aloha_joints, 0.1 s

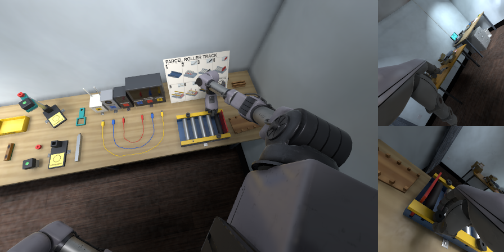R joints 7 38 63 60 -107 -145, 282 -517 79, 0 0 -100, -62 78 0, 31, tips 15 24 124, 23 70 125, 5 70 125, -11 40 66, -27 37 60. L joints 20 10 80 -54 -109 75, 436 495 297, -26 37 -89, 11 -91 -41, 96, tips 15 12 123, 26 -105 124, 5 -106 125, -16 -106 122, -40 -102 103. Torso joints 636. Base. Head -60 68. Camera 189 -49 924, 19 -32 -93, -87 -50 0
[0.350, 0.176, 1.394, -0.950, -1.898, 1.318, 1.00, 0.015, 0.012, 0.123, 0.026, -0.105, 0.124, 0.005, -0.106, 0.125, -0.016, -0.106, 0.122, -0.040, -0.102, 0.103, 0.127, 0.661, 1.102, 1.050, -1.863, -2.523, 0.33, 0.015, 0.024, 0.124, 0.023, 0.070, 0.125, 0.005, 0.070, 0.125, -0.011, 0.040, 0.066, -0.027, 0.037, 0.060, 0.636, 0.000, 0.000, 0.000, -1.047, 1.186]

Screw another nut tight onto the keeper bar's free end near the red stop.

[0.349, 0.177, 1.395, -0.950, -1.899, 1.317, 1.00, 0.015, 0.012, 0.123, 0.026, -0.105, 0.124, 0.005, -0.106, 0.125, -0.016, -0.106, 0.122, -0.040, -0.102, 0.103, 0.114, 0.676, 1.107, 1.093, -1.841, -2.475, 0.24, 0.015, 0.026, 0.125, 0.023, 0.065, 0.125, 0.005, 0.064, 0.125, -0.011, 0.040, 0.066, -0.027, 0.037, 0.059, 0.636, 0.000, 0.000, 0.000, -1.046, 1.186]
